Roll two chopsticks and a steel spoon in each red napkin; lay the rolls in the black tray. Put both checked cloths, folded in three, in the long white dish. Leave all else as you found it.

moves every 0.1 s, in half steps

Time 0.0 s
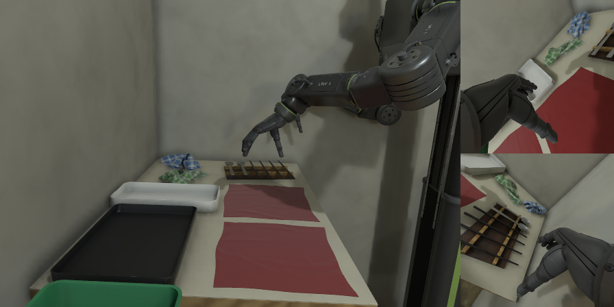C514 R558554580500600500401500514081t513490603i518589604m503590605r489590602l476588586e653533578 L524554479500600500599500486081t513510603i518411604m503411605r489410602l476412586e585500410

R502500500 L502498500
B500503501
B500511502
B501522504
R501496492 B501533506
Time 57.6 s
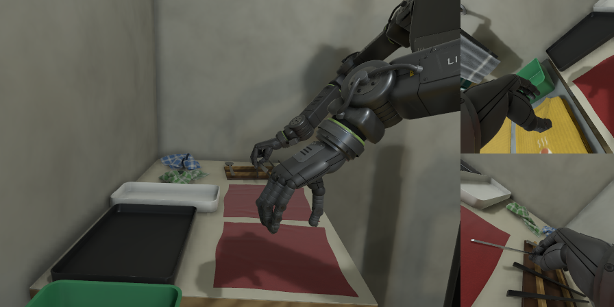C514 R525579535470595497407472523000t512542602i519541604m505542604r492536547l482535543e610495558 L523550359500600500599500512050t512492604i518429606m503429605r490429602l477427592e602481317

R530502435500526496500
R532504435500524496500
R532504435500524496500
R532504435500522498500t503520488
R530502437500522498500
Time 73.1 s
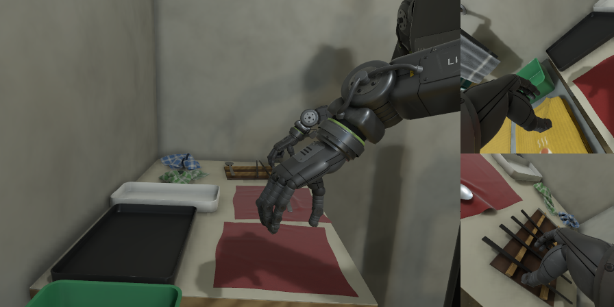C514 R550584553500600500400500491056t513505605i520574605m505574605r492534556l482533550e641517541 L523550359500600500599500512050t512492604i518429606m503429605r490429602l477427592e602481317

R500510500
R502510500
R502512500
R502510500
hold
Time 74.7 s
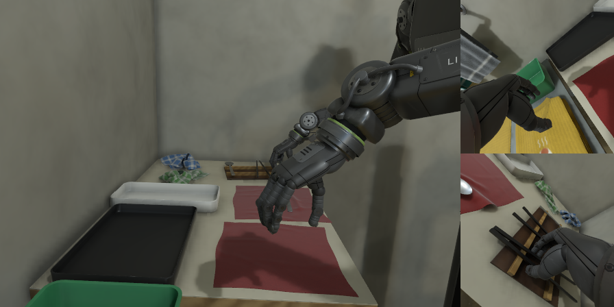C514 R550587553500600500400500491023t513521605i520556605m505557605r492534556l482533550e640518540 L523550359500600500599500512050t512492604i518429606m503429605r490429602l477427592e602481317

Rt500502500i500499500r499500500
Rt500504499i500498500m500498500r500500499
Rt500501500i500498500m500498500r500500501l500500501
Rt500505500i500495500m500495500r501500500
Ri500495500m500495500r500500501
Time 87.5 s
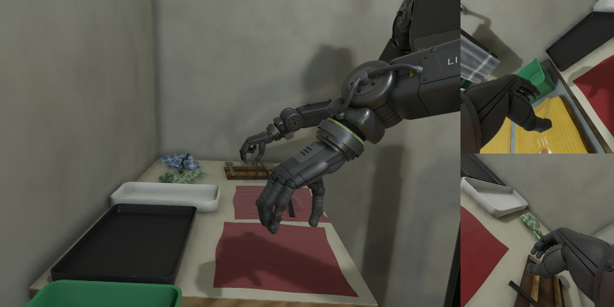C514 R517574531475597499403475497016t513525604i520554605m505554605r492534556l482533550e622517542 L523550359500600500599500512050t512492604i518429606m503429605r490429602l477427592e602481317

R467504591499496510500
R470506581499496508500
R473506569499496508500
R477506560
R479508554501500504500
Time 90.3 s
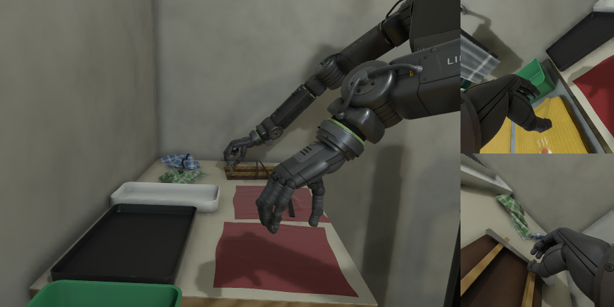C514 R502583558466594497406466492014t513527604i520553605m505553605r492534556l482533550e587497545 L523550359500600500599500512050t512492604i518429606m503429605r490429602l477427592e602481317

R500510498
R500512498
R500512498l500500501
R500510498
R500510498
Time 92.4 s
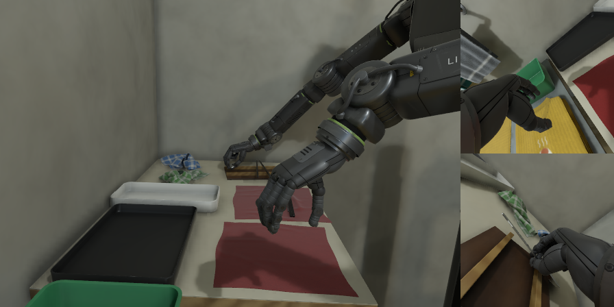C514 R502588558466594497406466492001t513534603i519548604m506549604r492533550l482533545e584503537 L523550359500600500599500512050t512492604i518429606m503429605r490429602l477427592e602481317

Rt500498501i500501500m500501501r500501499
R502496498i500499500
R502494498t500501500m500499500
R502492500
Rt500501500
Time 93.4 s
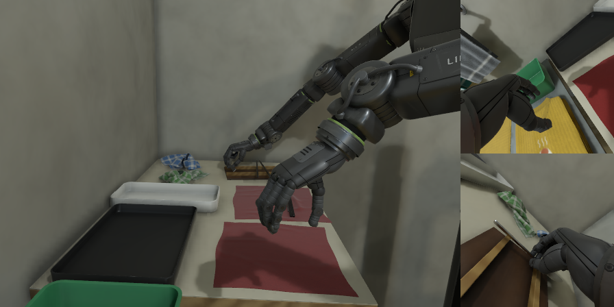C514 R502587558466594497406466492000t513535603i519547605m505548604r492534554l482533548e585502539 L523550359500600500599500512050t512492604i518429606m503429605r490429602l477427592e602481317

Ri499495499l501500498
Rr500500498l501500498
Rr500500498l501501498
Rt501504499r500500498
Rt499494503i501500501m501502502r500500504l500499504
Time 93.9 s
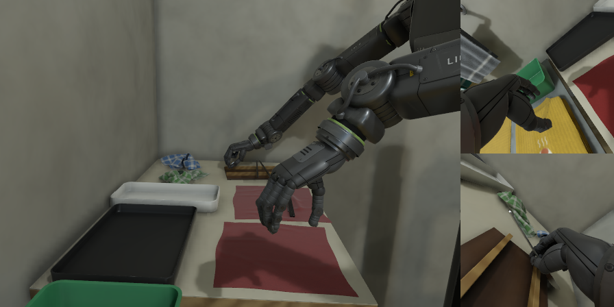C514 R502587558466594497406466492000t513538602i519545605m505545603r492534551l483534545e585501539 L523550359500600500599500512050t512492604i518429606m503429605r490429602l477427592e602481317

Rt499497503i501497501m501499502
Rt500499502i500496500
Rm500496500
Rt501504499i499496499m500498499
Rt501509497i499495498m499496498r500500498l500501499
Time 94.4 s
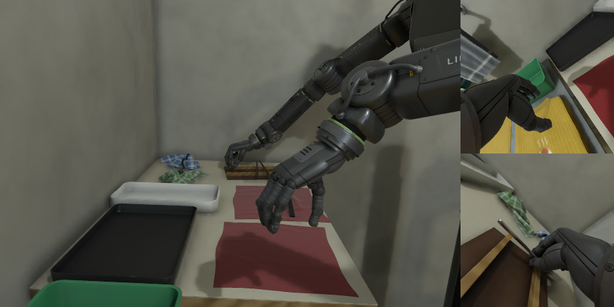C514 R502587558466594497406466492000t512535605i520543606m506544605r492534555l482532550e585501539 L523550359500600500599500512050t512492604i518429606m503429605r490429602l477427592e602481317

Rt501508497i499496498m499497498l500500499
Rt501502499i500501500m500501500r500500499
Rt501495500i500506500m500504500r500500501l500500501
Rt500493500i500507500m500506500
Rm500504500
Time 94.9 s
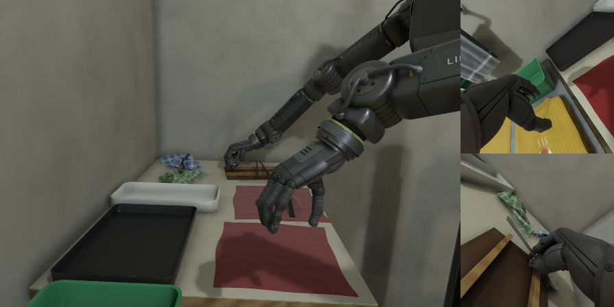C514 R502587558466594497406466492004t513532604i520547605m505548605r492534555l482533550e585501539 L523550359500600500599500512050t512492604i518429606m503429605r490429602l477427592e602481317

Ri500503500
hold
hold
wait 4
Rt500494500i500506500m500507500
hold
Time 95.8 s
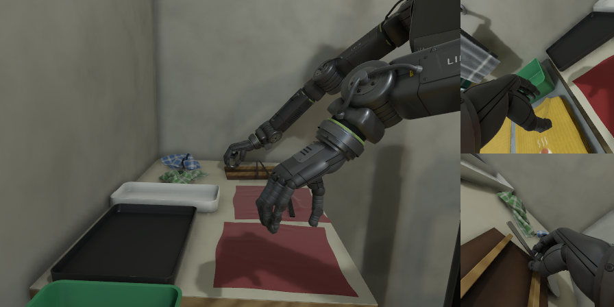C514 R502587558466594497406466492009t512529604i520550605m505550605r492534555l482533550e585501539 L523550359500600500599500512050t512492604i518429606m503429605r490429602l477427592e602481317

hold
hold
R502494500i500501500
R502488500
R503480504498500500500
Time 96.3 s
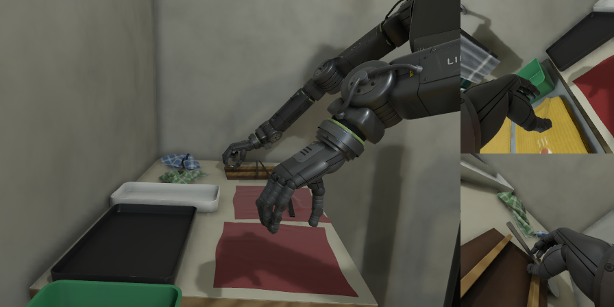C514 R502586558466594497406466492019t512524604i520555605m505556605r492534555l482533550e585501540 L523550359500600500599500512050t512492604i518429606m503429605r490429602l477427592e602481317

R505474509498500498500
R504474515497502494500
R502480516495504489500
R504488521494506487500
R502492518492508487500
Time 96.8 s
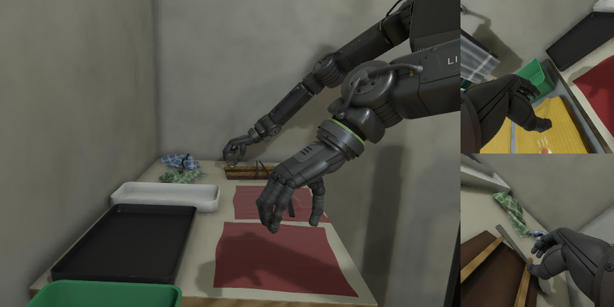C514 R502582561471596495405471495019t512524604i520555605m505556605r492534555l482533550e585496544 L523550359500600500599500512050t512492604i518429606m503429605r490429602l477427592e602481317

R502494518492508487500
R502496518494506487500
R500496516496506487500
R501496512495504489500
R501496508497504494500
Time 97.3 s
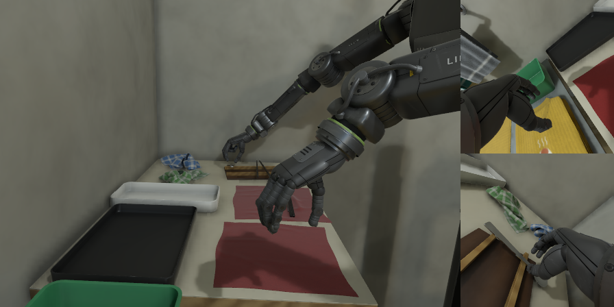C514 R502582564480598492402480500019t512524604i520555605m505556605r492534555l482533550e581496540 L523550359500600500599500512050t512492604i518429606m503429605r490429602l477427592e602481317

R501496504
hold
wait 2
L502500500
R504496499e500492514 L502506500e498510502
Re505486527 L502516500e498520502
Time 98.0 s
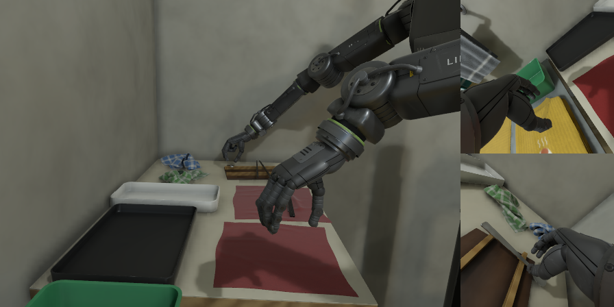C514 R502582565481598491402481502019t512524604i520555605m505556605r492534555l482533550e581496540 L523550359500600500599500512050t512492604i518429606m503429605r490429602l477427592e602481317

Re507484539 L502526500e498530502
Re509486541 L502534500e498538500
Re511490542 L502540500e498544500
Re511494538 L502544498e498548500
Re512498534 L502546498e500550500
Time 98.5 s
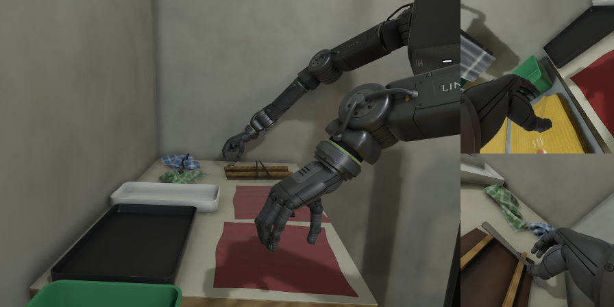C514 R502582565481598491402481502019t512524604i520555605m505556605r492534555l482533550e583493549 L523558359501600500599499512050t512492604i518429606m503429605r490429602l477427592e602489317

Re511502528 L502544498e498548500
R502498498e509504521 L502540500e498544500
Re506506517 L502534500e498538502
R502500498e503506510 L502526500e498530502
Re499506506 L502516500
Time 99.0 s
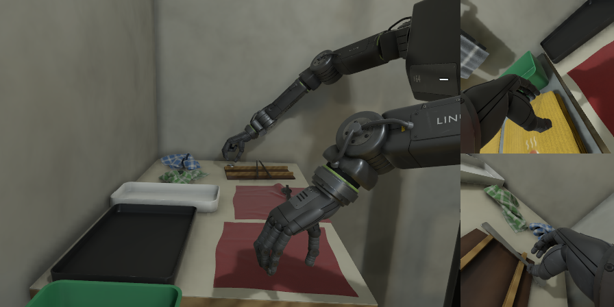C514 R502582565481598491402481502019t512524604i520555605m505556605r492534555l482533550e586493554 L523566359500600500599500512050t512492604i518429606m503429605r490429602l477427592e602497317

hold
hold
hold
hold
R504502500499500496500
R504502502499500492500
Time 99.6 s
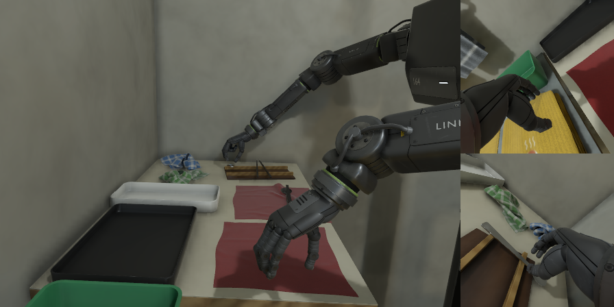C514 R502582565481598491402481502019t512524604i520555605m505556605r492534555l482533550e585493554 L523567359500600500599500512050t512492604i518429606m503429605r490429602l477427592e602498317

R501504504497502488500
R500504504498502486500
R501504506496502485500e471500476
R501502506498502486500
R501502506498502486500
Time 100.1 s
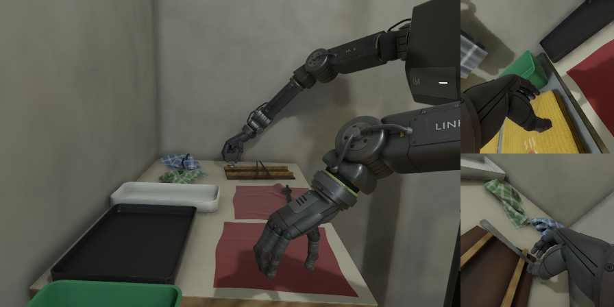C514 R503583566491599489400491503019t512524604i520555605m505556605r492534555l482533550e580492550 L523567359500600500599500512050t512492604i518429606m503429605r490429602l477427592e602498317

R501502504497502488500
hold
R502500500500500496500
hold
hold
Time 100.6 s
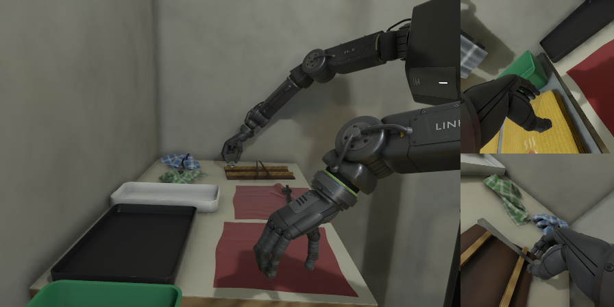C514 R503584567497599488400497504019t512524604i520555605m505556605r492534555l482533550e577492548 L523567359500600500599500512050t512492604i518429606m503429605r490429602l477427592e602498317

hold
hold
hold
R502496500e505502509 L502498500e500508498
Re508502515 Le500514496
Re512504520 Le503520494
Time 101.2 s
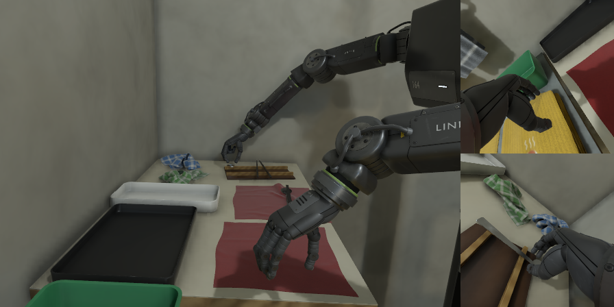C514 R503584567497599488400497504019t512524604i520555605m505556605r492534555l482533550e578493549 L523567359500600500599500512050t512492604i518429606m503429605r490429602l477427592e602499317

R502498498e510504517 Le503522494
Re510508515 Le503522494
Re507508511 L502500498e502520496
Re505508507 Le500516498
hold
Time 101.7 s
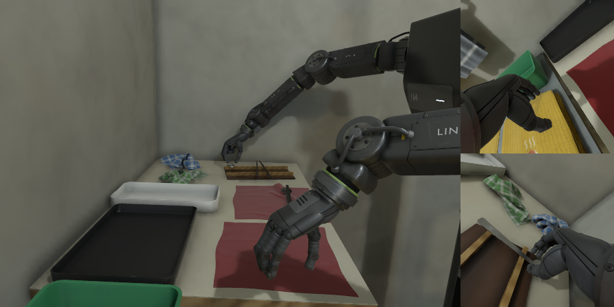C514 R503584567497599488400497504019t512524604i520555605m505556605r492534555l482533550e580493552 L523567359500600500599500512050t512492604i518429606m503429605r490429602l477427592e603503315

hold
hold
hold
R502500500498500500500
R502500498496498501500t501505499i500497499m500498499l500500499
R500500498494496501500t501500500i499500500m500501500l501500500
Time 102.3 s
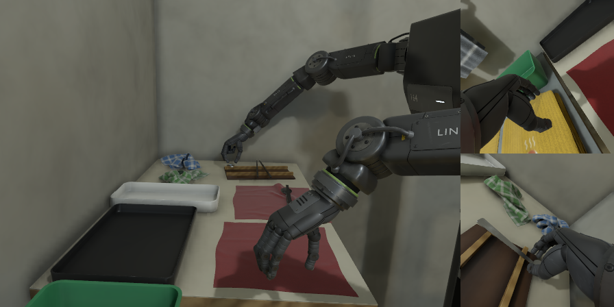C514 R502584567497599487400497503017t513525604i520554605m505555604r492534555l482533550e581494552 L523567359500600500599500512050t512492604i518429606m503429605r490429602l477427592e603503315

R500500500492494501500t501504500i500498500m500499500l500500499
R500500500490494501500t501507498i500497499m500497499r499500498l500500498
R500502500490494501500t501510498i500495499m500495499l500500498
R500504498490494501500t499496501i500501501m500500501r500500501l500500501e499534494
R500508498492494501500i500503501
